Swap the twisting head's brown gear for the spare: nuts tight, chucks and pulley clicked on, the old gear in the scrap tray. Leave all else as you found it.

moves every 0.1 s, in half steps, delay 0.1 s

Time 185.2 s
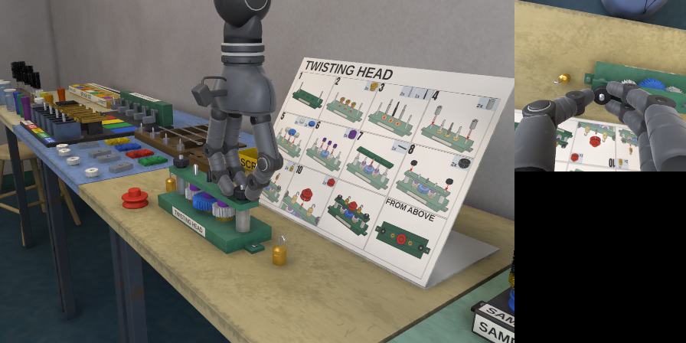C518 R495560415500600500437500578016t500480676i515518677m485518677e520439315

R496496502500552500500
R496496502500552500500e500500500
R496496502498552499500e486472504
R496496502499552497500e486474504
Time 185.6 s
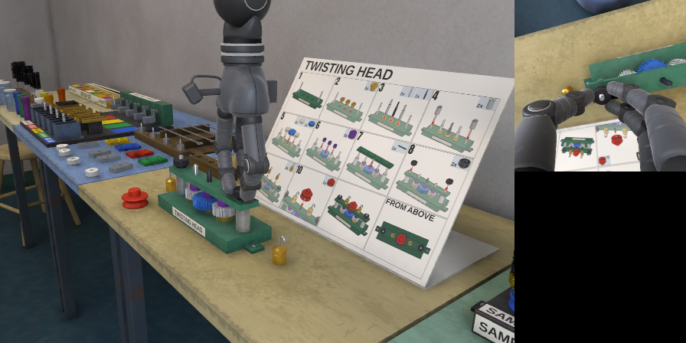C518 R495560415499600500471500596016t500480676i515518677m485518677e521440315

R496494502501552498500
R497496501500552500500
R497496501500552500500e505508498
R496496502500552500500
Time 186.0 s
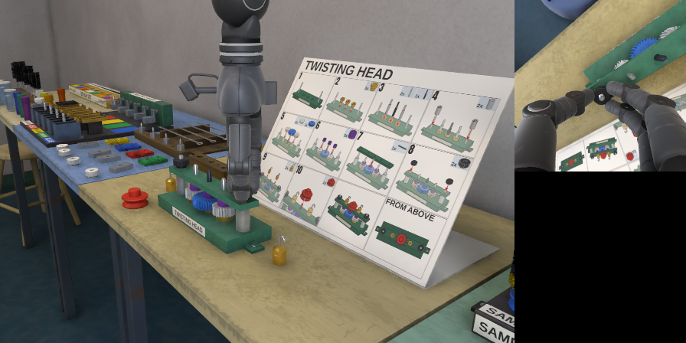C518 R495560415500600500508500600016t500480676i515518677m485518677e519438315

R496496502501552498500
R498496503501550498500
R498496503500538500500e503506499
R499496502500518500500
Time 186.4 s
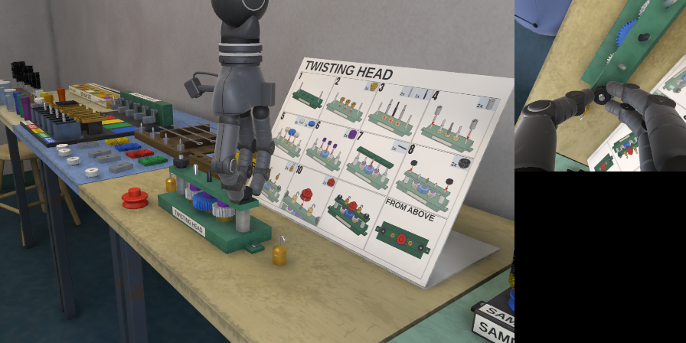C518 R495560415500600500544500590016t500480676i515518677m485518677e520439315

hold
R499496502500500500500
R497498501500500500500
hold
hold
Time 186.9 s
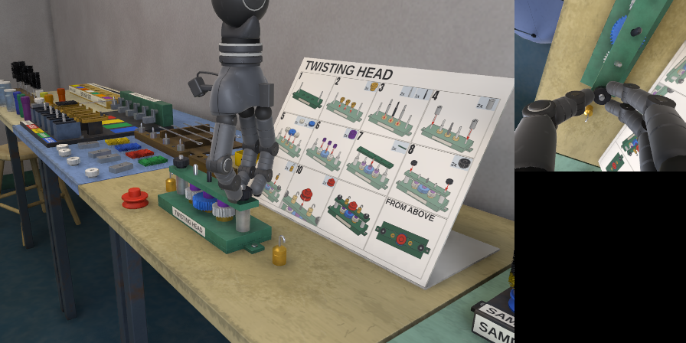C518 R495560415500600500552500585016t500480676i515518677m485518677e520439315

hold
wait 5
R499496502500496500500t500516494i500488496m500489496
R499494502500492500500t500504499i500497499m500497499
R499494502498482499500t500499500i500501500m500501500
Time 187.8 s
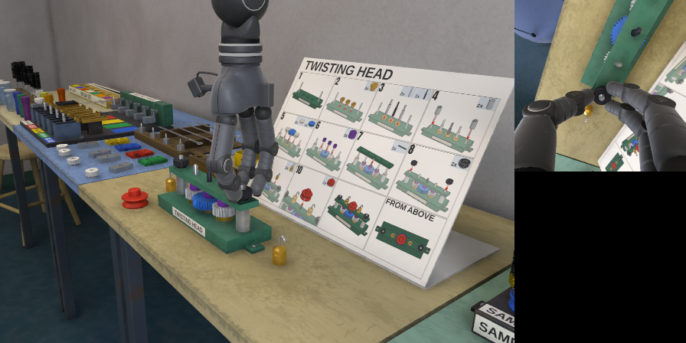C518 R495560415500600500551500586016t500480676i515518677m485518677e520439315

R499496502498468499500t500498500i500502500m500502500
R499496502500442500500t500497499i500503500m500503500e496492500
R500496500499416502500i500504500m500504500
R500496500499402502500t500498499e493486501
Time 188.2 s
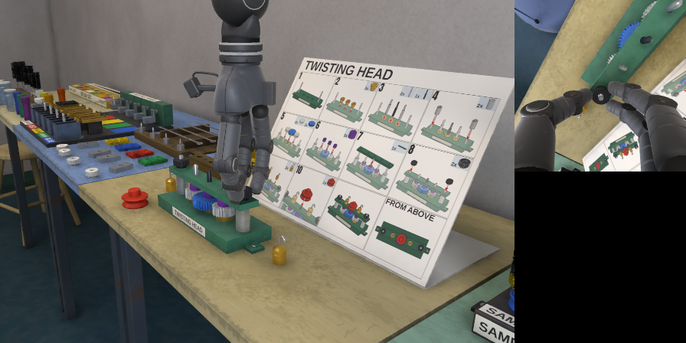C518 R495560416500600500528500596022t500476677i515521677m485520677e519438316

R500498500500400500500
R499498502500400500500t500498500i500502500m500502500e493486501
R499498502500400500500t500498501m500502501
R499496502500402500500i500502501e489484503
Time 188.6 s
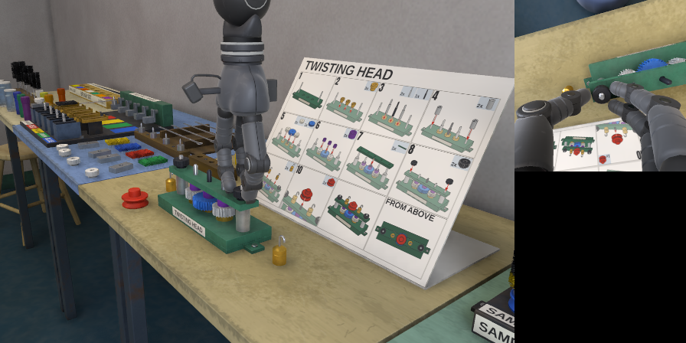C518 R495559415500600500458500591028t500474676i515524677m485524677e518435316

R497498501499400502500
R498496503499400502500m500501500
R499498502498402499500e493486505
R499498502500402500500
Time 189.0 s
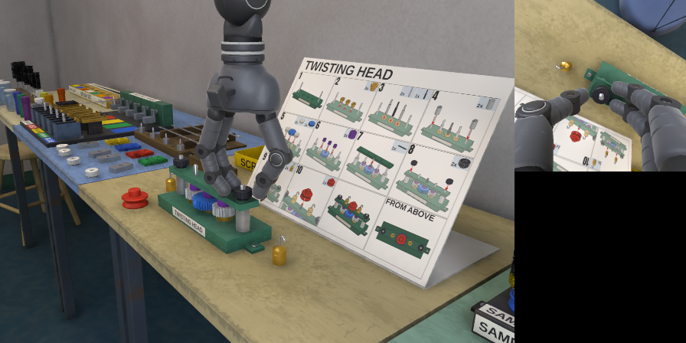C518 R495559416500600500409500540031t500472677i515526678m485526678e516431317

R496498502500406500500e489484503
R497498501500440500500
R497496501
hold
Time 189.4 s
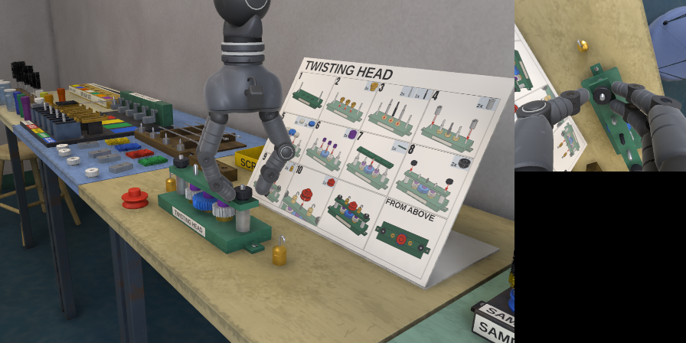C518 R496559416500600500402500481031t500472677i515526678m485526678e513428318

R497498501500500500500
R497498501
hold
Rt500504500i500495500m500496500
Rt500511500i500489500m500489500
R499498502t500507498i500495499m500495499
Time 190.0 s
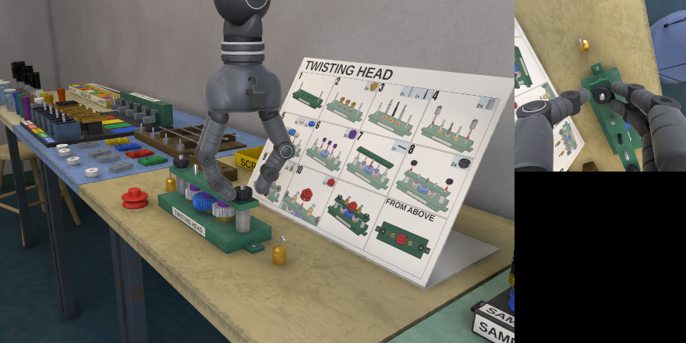C518 R496559416500600500402500479030t500473677i515525678m485526678e513428318

R499498502500502500500t500502500i500497500m500498500
R499498502500504500500t500507497i500493497m500494498
R497498501500508500500t500517493i500485494m500485495
R497498501500516500500t500526488i500478491m500479491
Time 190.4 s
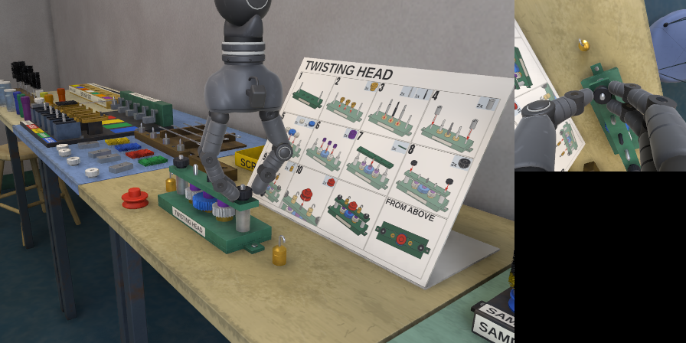C518 R496559416500600500402500481020t500479676i515521678m485521678e514428318

R497498501501530498500m500480492
R497496501501544498500
R497496501500550500500e504508500
R497496501500552500500
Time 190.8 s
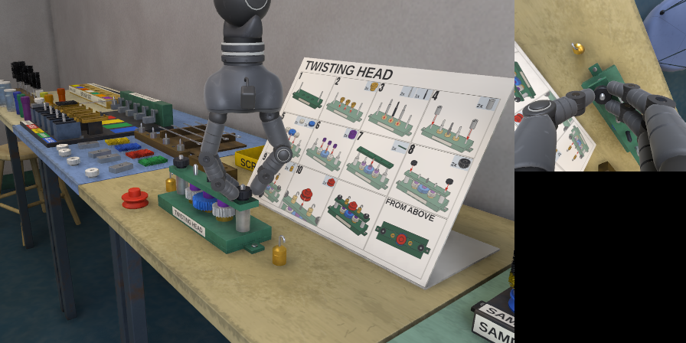C518 R496560416500600500400500501016t500480676i515519677m485518677e515430317

R497496501498550499500
R497496501500550500500
R497496501501552498500e506510497
R497496501501552498500
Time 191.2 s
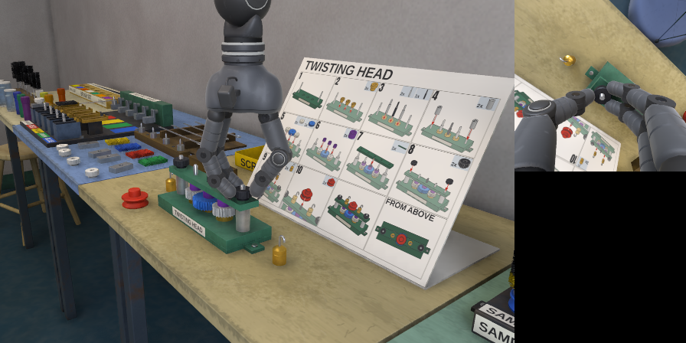C518 R496560416500600500407500537016t500480676i515519677m485518677e516431317

R496496502500552500500
R497496501500550500500
R496496502501550498500e504510498
R496496502501552498500
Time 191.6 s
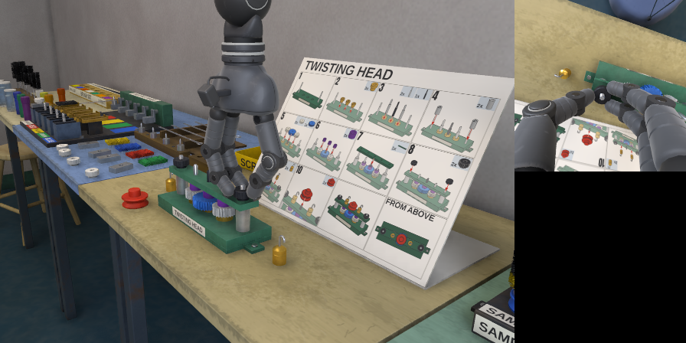C518 R496560415500600500427500568016t500480676i515519677m485518677e517433316

R496496502500552500500
R496496502500550500500e506510497
R496496502501550498500
R496496502501550498500
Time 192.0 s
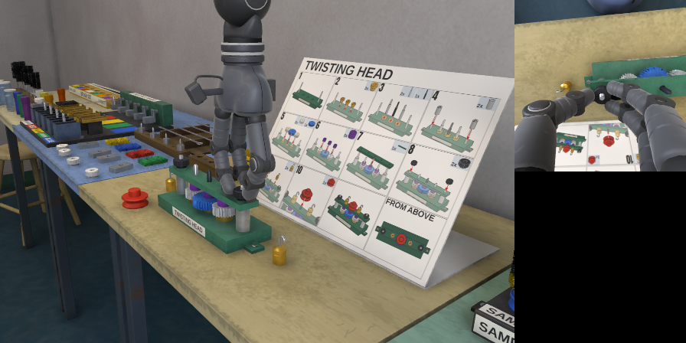C518 R495560415500600499457500590016t500480676i515519677m485518677e518435316

R498496503500550500500
R498496503500550500500e505508498
R496496502501552498500
R496496502501552498500
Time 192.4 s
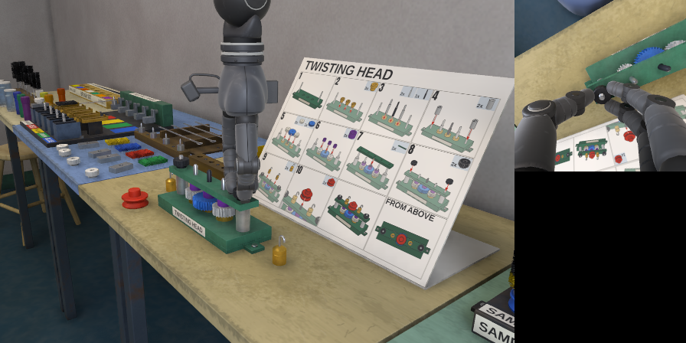C518 R495560415499600499492501600016t500480676i515519677m485518677e519436316

R498496503501552498500
R498496503501550498500e505510496
R498496503501550498500
R498496503500550500500
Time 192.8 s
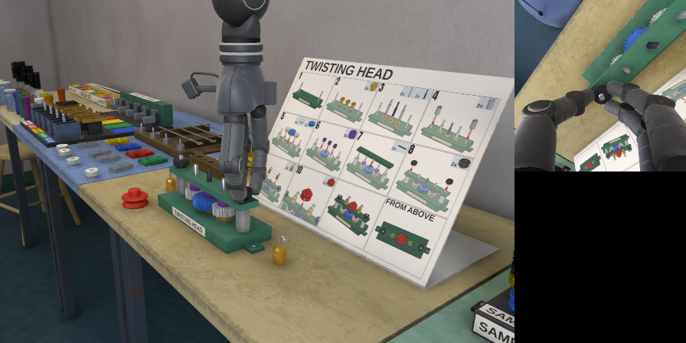C518 R495560415500600499529501596016t500480676i515518677m485518677e520438316

R498496503500550500500e506510497
R498496503501548498500
R498496503501532498500
hold
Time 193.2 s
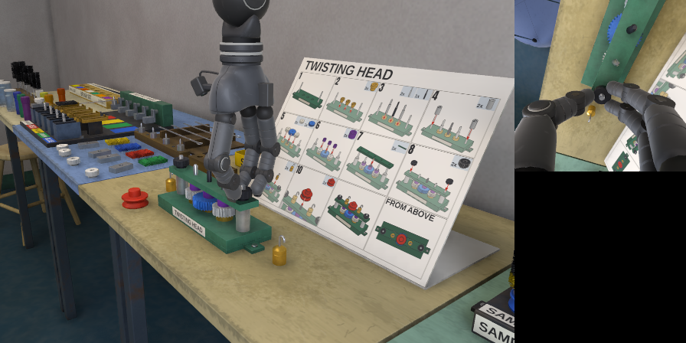C518 R495560415499600499561501579016t500480676i515518677m485518677e520440316

hold
hold
R497498501500500500500
hold
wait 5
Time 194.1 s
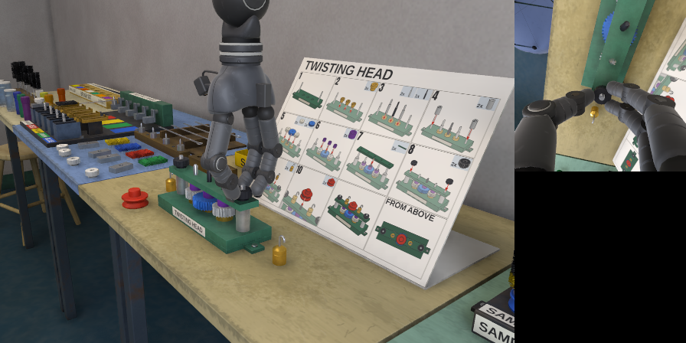C518 R495560415499600499565501576016t500480676i515519677m485518677e521440316

hold
R499496502500496500500t500518493i500486495m500487495
R500496504501492498500t500505498i500496499m500496499
R500496504501482498500t500499500i500501500m500501500
R498496503500468500500t500499500i500502500m500503500
R499496502500442500500t500498500i500504500m500504500e497492498
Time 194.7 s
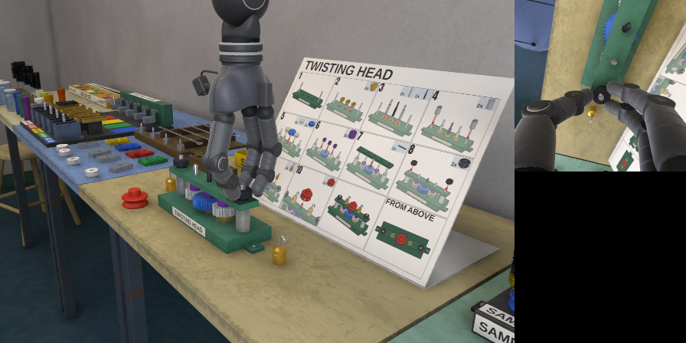C518 R495559416500600500560500580019t500478676i515519678m485518678e521440316

R500496500500418500500t500497499i500504500m500505500
R500496500500404500500e492486498
R500498500499402502500i500502500m500502500
R500498500500402500500t500499500i500502500m500502500e492486502
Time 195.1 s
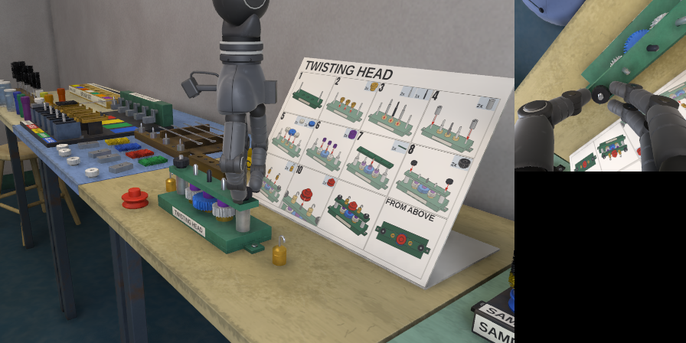C518 R495559416500600500511500599026t500474676i515523678m485523678e519438316

R500498500500402500500t500499501i500502500
R499496502500402500500t500499501m500502500e492486502
R499496502499402502500
R499498502498402499500i500501500e490484506
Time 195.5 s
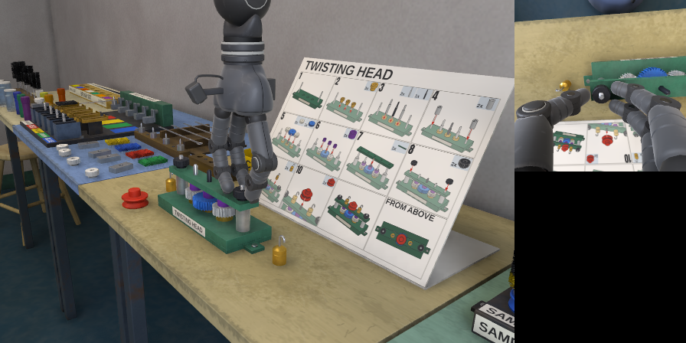C518 R495559416500600500444500583030t500473676i515525678m485525678e518434316

R499500502500404500500
R498496503500404500500e491484504
R499496502499402502500
R496496502500404500500e490484506
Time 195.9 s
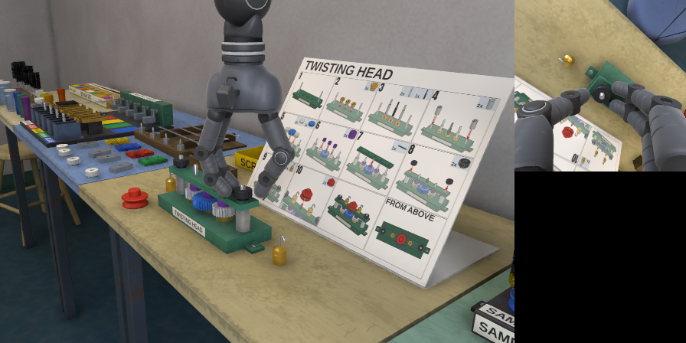C518 R496559416500600500403500526031t500473676i515526678m485526678e516431317

R496498502500434500500
hold
R497498501500496500500
hold
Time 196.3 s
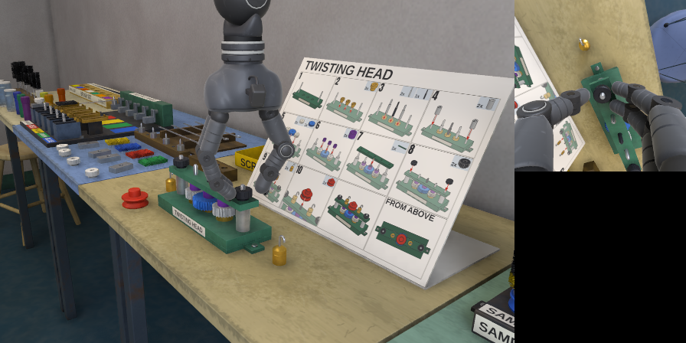C518 R496559416500600500402500479031t500473676i515526678m485526678e514428318

Rt500503500i500497500m500498500
R498498499t500511500i500489500m500489500
Rt500505498i500496499m500496499
Rt500501500i500498500m500499500
R497500501500504500500t500507498i500494498m500496499
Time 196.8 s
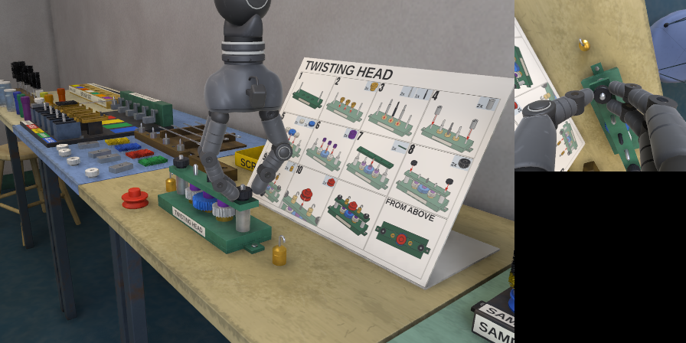C518 R496559416500600500402500480020t500479677i515521678m485521678e514428318

R497500501500508500500t500517494i500486496m500487496
R497498501500514500500t500523490i500481493m500482493
R497498501498528499500m500484494
R497498501498542499500t500522490m500484494
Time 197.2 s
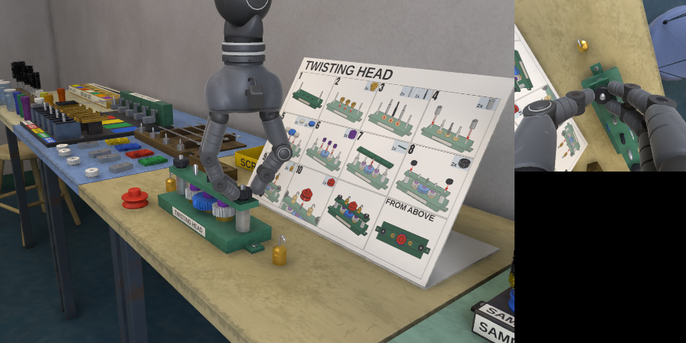C518 R496560416500600500401500485017t500480676i515520678m485519677e514429317

R497498501501550498500i500482493e506510494
R497498501501552498500t500523489i500481492m500483493
R496498500500550500500t500525488i500480492m500482493
R497498501500550500500
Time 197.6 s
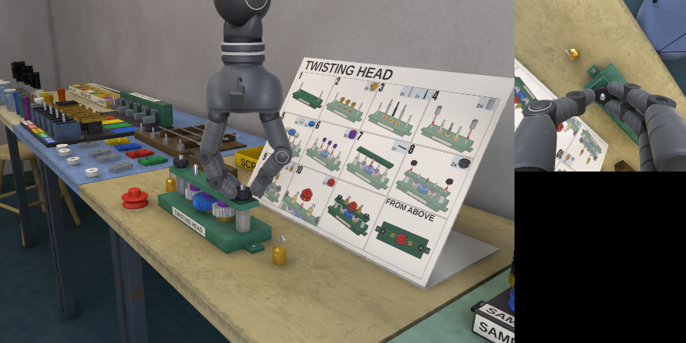C518 R496560416500600500402501519016t500481676i515520677m485519677e515430317

R497498501501552498500e506510494
R497498501501552498500
R497498501500550500500
R496498502500550500500
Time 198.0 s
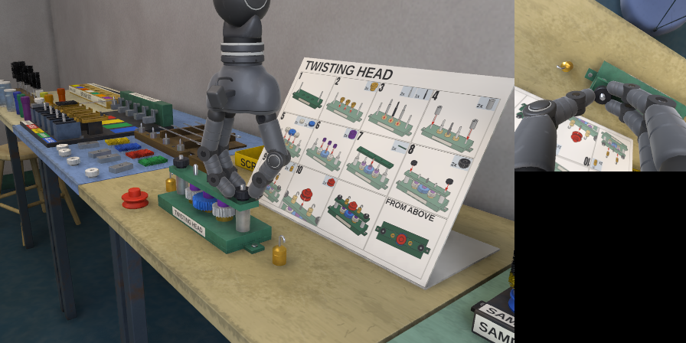C518 R496560415500600500415501553016t500481676i515519677m485519677e516432317

R496498502500540500500
R496498502501528498500e504504498
R498498503501520498500
R497498501500496500500
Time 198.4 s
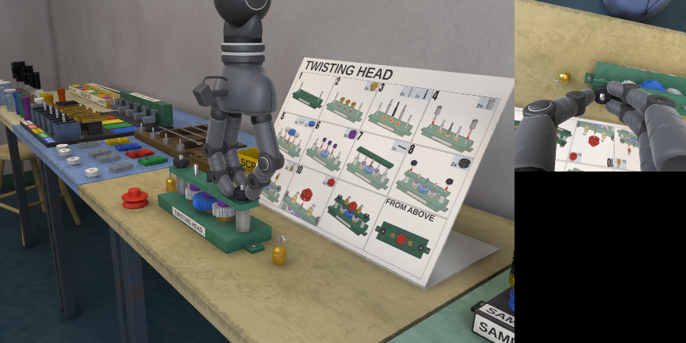C518 R496560415500600500433500574016t500481676i515519677m485519677e517434316

hold
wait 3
R497496501t500519492i500486495m500486495
Rt500507498i500495499m500495499
R497494501t500499500i500501500m500501500
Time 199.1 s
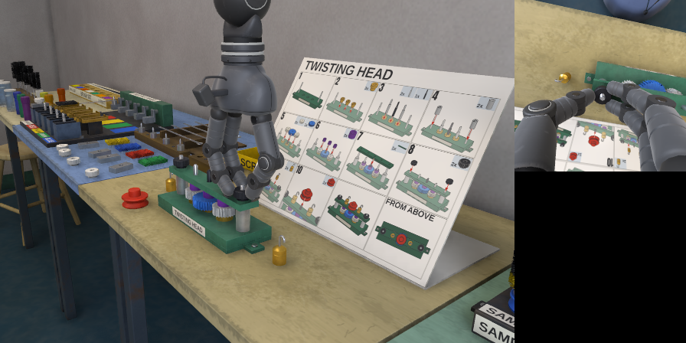C518 R496559415500600500431500573016t500481676i515519677m485519677e517434316

Rt500498500i500502500m500502500
R497494501t500497499i500503499m500503499
R497492501t500497499i500503499m500503499
R497478501
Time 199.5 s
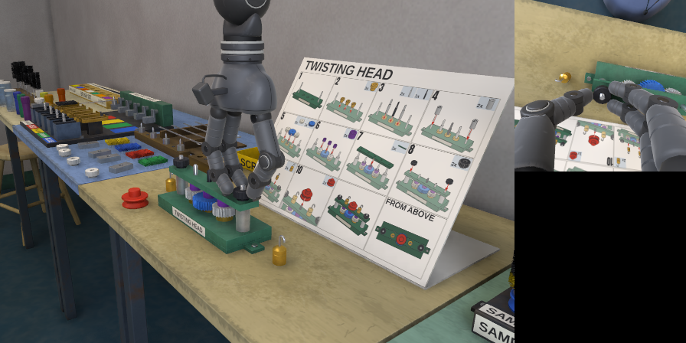C518 R495559415500600500432500573022t500477676i515522677m485522677e517434316

R498466499500496500500t500498500i500502500m500502500
R504458493500480500500t500498501i500502501m500502501
R512460486500458500500t500498501i500502501
R520476477500434500500t500498501e488484468
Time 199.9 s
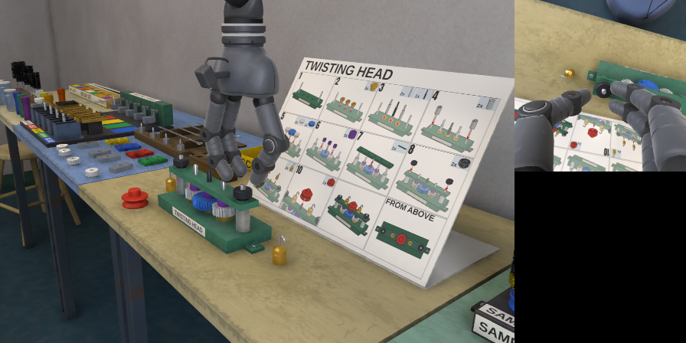C518 R496552414500600500425500566028t500475676i515525678m485525677e516431314

R525496473499418502500e493490468
R527512469497412501500e498500471
R527522469498412499500t500499500e502508471
R527530469500414500500e504512472
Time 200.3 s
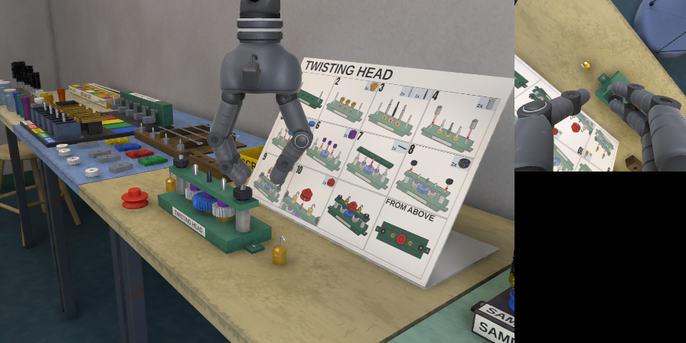C518 R502553408500600500401500513030t500473676i515525678m485525678e514428307

R526534471500414500500e508512474
R522534473500422500500e508514482
R519534479500436500500e508516486
R512530484500454500500
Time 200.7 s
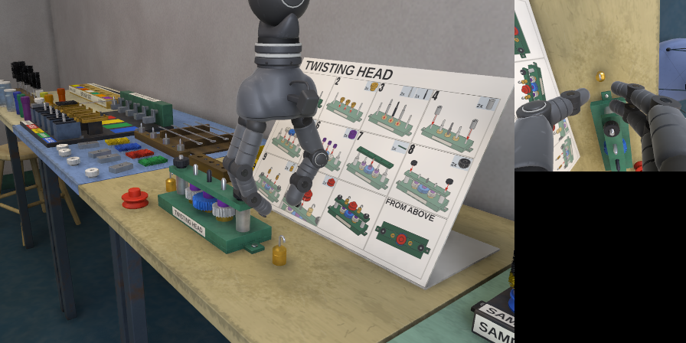C518 R508560402500600500410500456030t500473676i515525678m485525678e515430302

R505522491500472500500
R502512497500486500500
hold
hold
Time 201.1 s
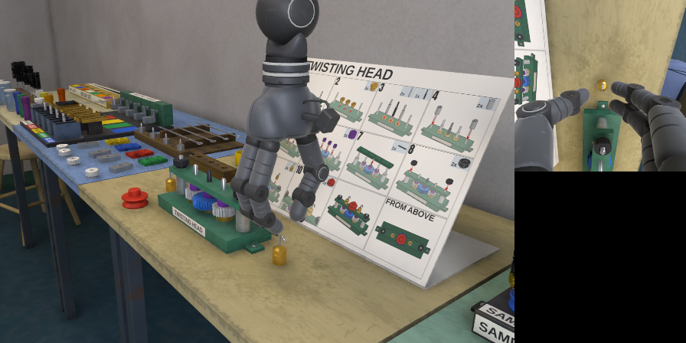C518 R510565400500600500420500440030t500473676i515525678m485525678e516432301

hold
R497510501t500501500
R497524501t500506498i500495499m500496499
R497538501499500497500t500503500i500497500m500497500
R497542501t500507498i500494499m500495499
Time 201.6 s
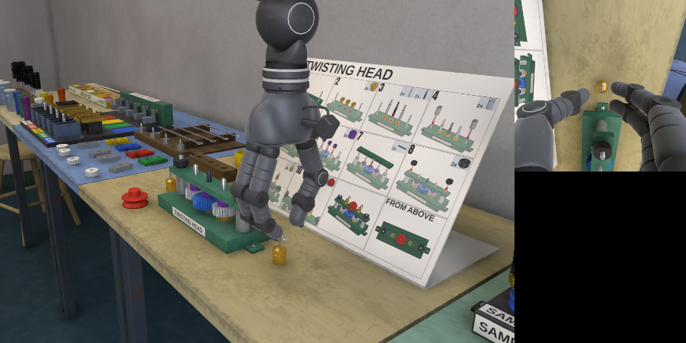C518 R509567400500600500420500440028t500474676i515525678m485525678e517434302

R496540500t500515495i500488496m500488496
R497532501t500502500i500498500m500498500e511520509
R497522501t500495503i500504502m500503502e507512508
R498514499t500490504
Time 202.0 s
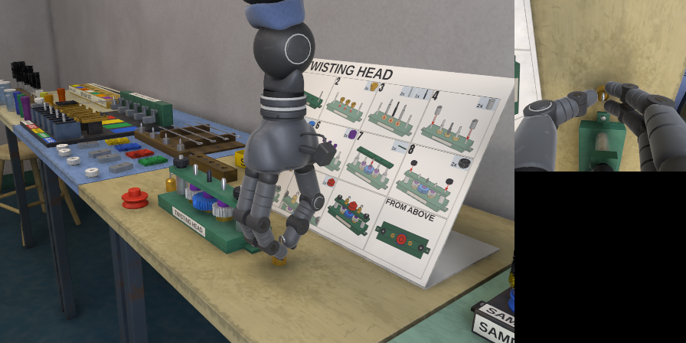C518 R509576400501600500420500440008t500486673i515515676m485516675e520439304

R498508499t500494502
Rt500498500
hold
hold
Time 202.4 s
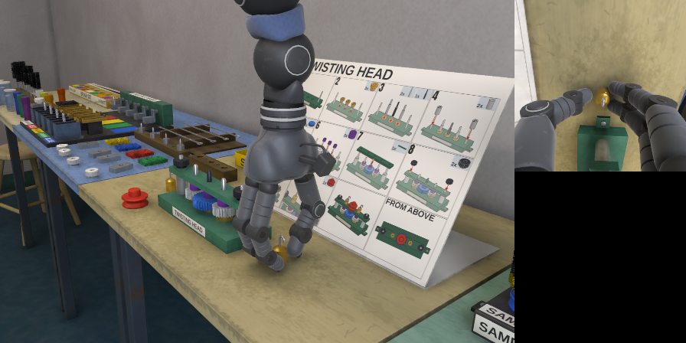C518 R509578400501600500420501440024t500476677i515522678m485522678e520440305

Rt500504500i500495500m500495500
Ri500494500
R499496502t500504500i500494499m500494499
Rt500505500i500494499m500494499
Rm500495500
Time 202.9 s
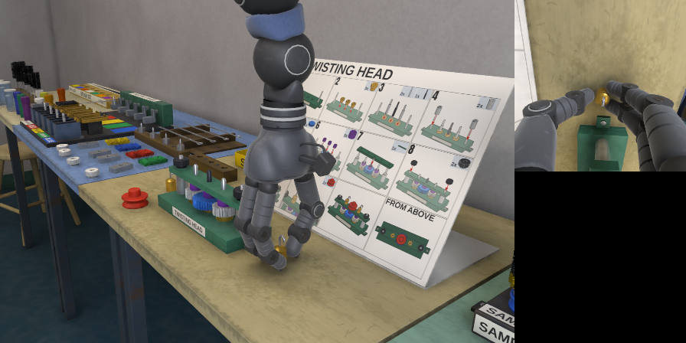C518 R509578400501600500420501440015t500480676i515517678m485518678e520440305

Rt500505500i500497500
Rt500503499i500498499m500498499
R497498501t500507497i500495498m500495497
R497496501t500510495i500493497m500492496
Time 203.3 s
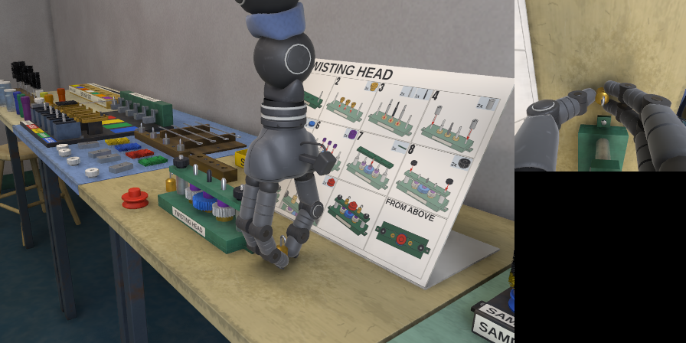C518 R509578400501600500420501440010t500482677i515514678m485515678e520439305

R497482501m500493497
R496462502t500510496i500492497m500492497
R494442503t500509497
R492430507e478464490
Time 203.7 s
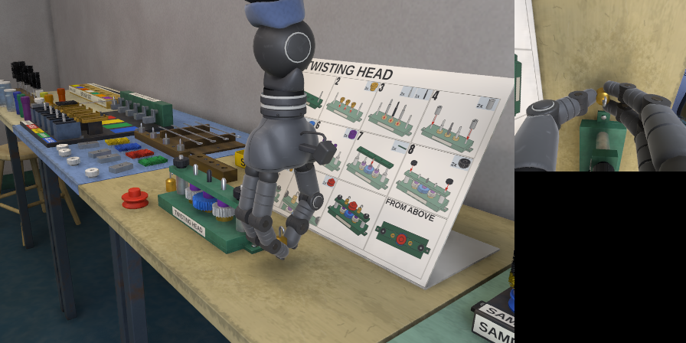C518 R509573401501600500420501440008t500484676i515514678m485514678e519438304

R485414519e473454499
R474408534e472450514
R457420552e475456536
R445440565e479466557
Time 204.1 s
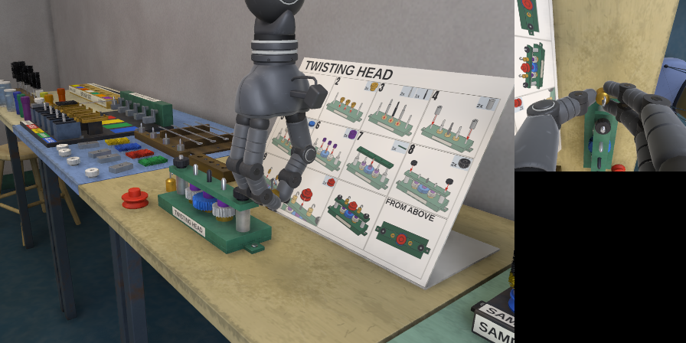C518 R505556405501600500420501440008t500484676i515514678m485514678e513428304

R440468574e488482574
R443488573e493492577
R448504563e497502570
R457510552e502508558
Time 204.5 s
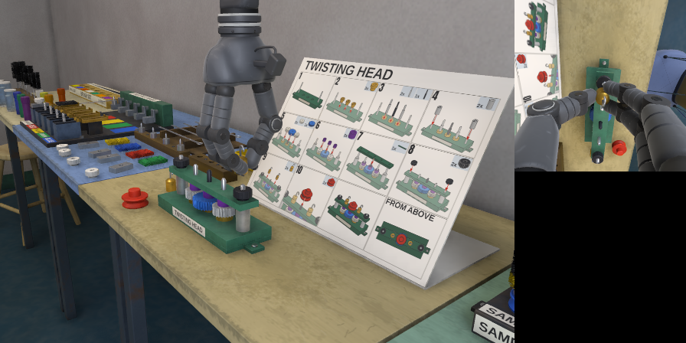C518 R494551420501600500420501440008t500484676i515514678m485514678e510422318

R469510535e503512539
R478508522e505510524
Re504508509
R495498504
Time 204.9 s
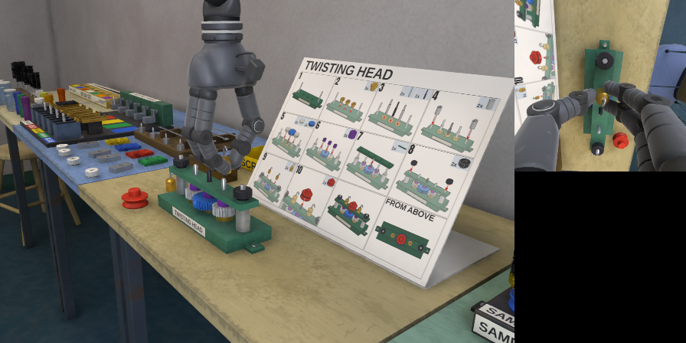C518 R488553427501600500420500440008t500484676i515514678m485514678e509423328

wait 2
R497498501
R497502501
R498506499
R498508499
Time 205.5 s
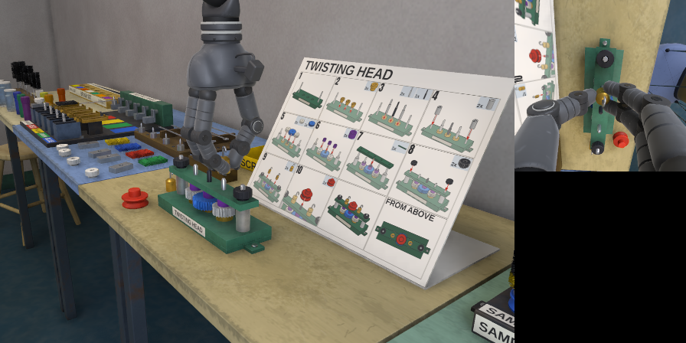C518 R488553427501600500420500440008t500484676i515514678m485514678e510423329

R498508499
R497508501
R497508501
R497508501
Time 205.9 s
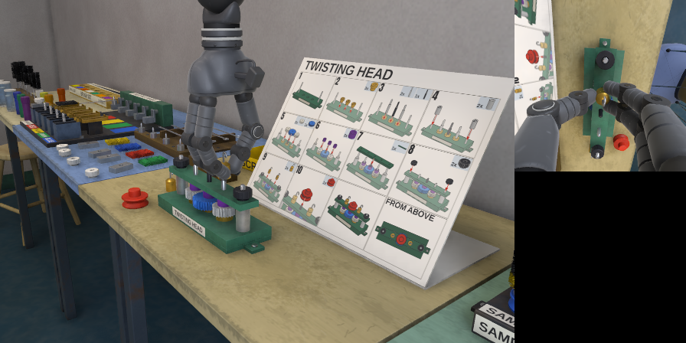C518 R488556427500600500420500440008t500484676i515514678m485514678e511425329

R497508501
R497508501
R497508501
R497508501
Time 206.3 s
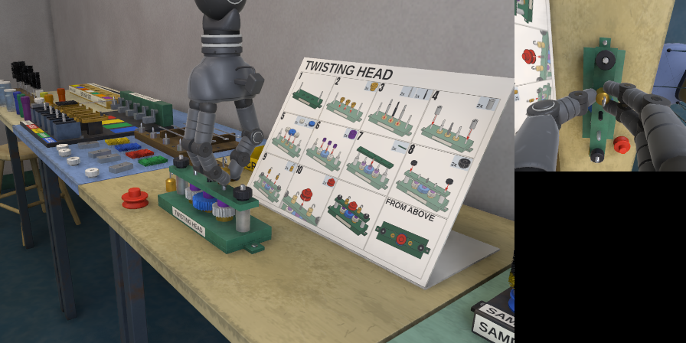C518 R488558427500600500420500440008t500484676i515514678m485514678e511426330

R497508501
R498508499
R498508499
R497496501
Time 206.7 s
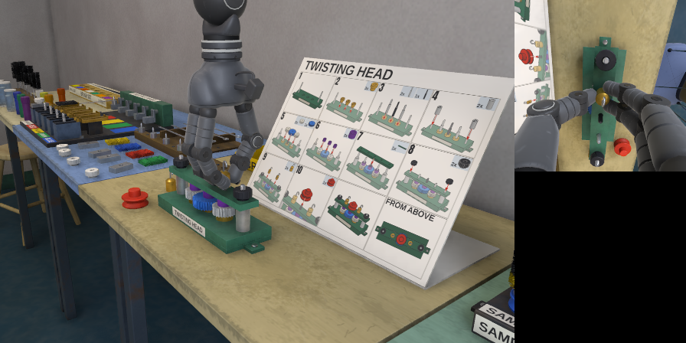C518 R488559427501600500420500440007t500484676i515513677m485514677e512427331

R497496501
hold
hold
hold
